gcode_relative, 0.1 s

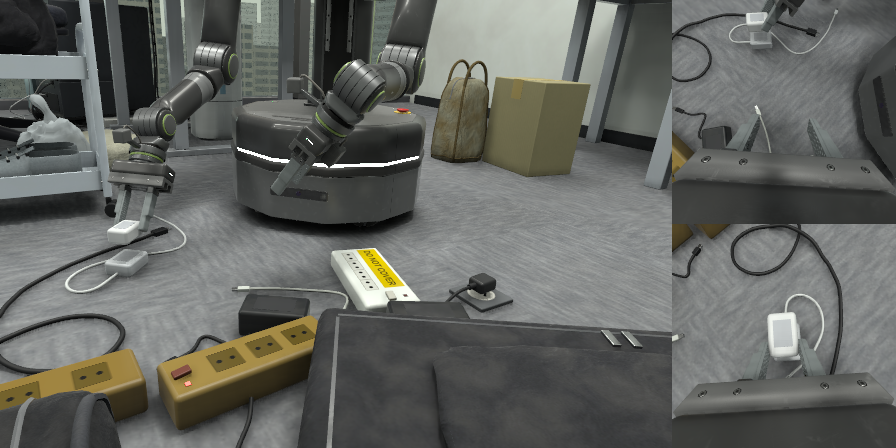R 526 -248 87, 57 6 -82, 10 -99 0, 39. L 485 53 197, -5 -57 -82, -100 9 0, 66. Camera 1262 321 433, -91 -21 -36, -24 97 5

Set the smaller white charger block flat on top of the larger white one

T1 G91 G1 X0.0 Y0.0 Z0.0 A0.0 B0.0 C0.0 S28.5
